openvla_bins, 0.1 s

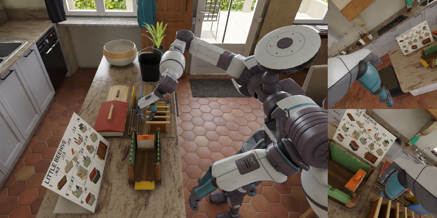R -99 49 1222, -2 75 67, -100 1 -4, 19, tips 21 38 153, 30 78 155, 6 78 155. L 145 208 514, -2 75 66, 99 -8 11, 119, tips 21 14 152, 30 -130 154, 6 -130 154. Base. Camera 1986, 2 -75 -66

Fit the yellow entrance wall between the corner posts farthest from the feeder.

121 116 141 128 128 128 40 128 128 128 128 128 128 128 128 128 128 128 128 128 128 128 255 128 128 128 128 128 128 128 128 128 128 128 128
